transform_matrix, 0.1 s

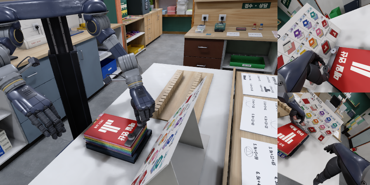R 605 -78 201, 1 0 -100, 73 69 0, 96, tips 15 -12 123, 21 106 124, 4 106 125, -13 107 122, -28 104 102. L 574 237 90, 0 -1 -100, -100 -9 0, 17, tips 15 -24 124, 15 -70 126, 7 -43 74, -10 -42 65, -22 -40 59. Base. Camera 1156 34 562, -83 29 -48, 36 93 -6
right matrix: -0.688 0.725 0.007 0.605 0.725 0.688 -0.002 -0.078 -0.006 0.004 -1.000 0.201; gripper: 0.096; thumb: 0.015 -0.012 0.123; index: 0.021 0.106 0.124; middle: 0.004 0.106 0.125; ring: -0.013 0.107 0.122; little: -0.028 0.104 0.102
left matrix: 0.094 -0.996 0.004 0.574 -0.995 -0.094 -0.009 0.237 0.010 -0.004 -1.000 0.090; gripper: 0.017; thumb: 0.015 -0.024 0.124; index: 0.015 -0.070 0.126; middle: 0.007 -0.043 0.074; ring: -0.010 -0.042 0.065; little: -0.022 -0.040 0.059
base: 0.000 0.000 0.000

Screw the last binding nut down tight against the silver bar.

right matrix: -0.688 0.726 0.007 0.605 0.726 0.688 -0.002 -0.078 -0.007 0.004 -1.000 0.201
left matrix: 0.536 -0.844 -0.001 0.574 -0.844 -0.536 -0.001 0.236 0.000 0.001 -1.000 0.089; gripper: 0.018; index: 0.015 -0.069 0.126; middle: 0.006 -0.043 0.074; ring: -0.010 -0.041 0.065; little: -0.022 -0.039 0.059
